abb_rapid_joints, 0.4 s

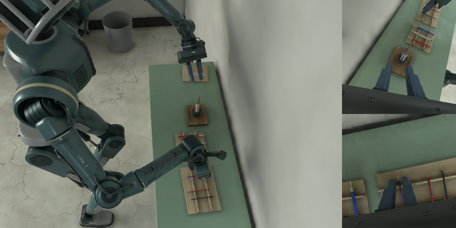R joints 37 39 -39 88 43 -81 -156, 549 -283 36, 31 2 -95, 6 -100 0, 15. L joints 96 39 -114 87 -51 37 -49, 548 89 162, 17 -64 -75, -97 -26 0, 28. Torso joints 372. Base. Camera 374 -865 1154, 4 61 -79, 100 -8 0
T_ROB_R: MoveAbsJ [36.8,38.9,-38.7,87.9,43.3,-80.8,-155.6], vmax, fine, tool0;
T_ROB_R: g_MoveTo 14.6;
T_ROB_L: MoveAbsJ [96.4,39.3,-114.0,87.1,-51.5,37.4,-49.5], vmax, fine, tool0;
T_ROB_L: g_MoveTo 27.5;
Set_torso [372.5];
Set_base [0.0,0.0,0.0];

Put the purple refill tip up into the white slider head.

T_ROB_R: MoveAbsJ [36.8,37.6,-39.5,85.3,42.5,-78.7,-156.3], vmax, fine, tool0;
Set_base [-0.1,0.1,0.0];
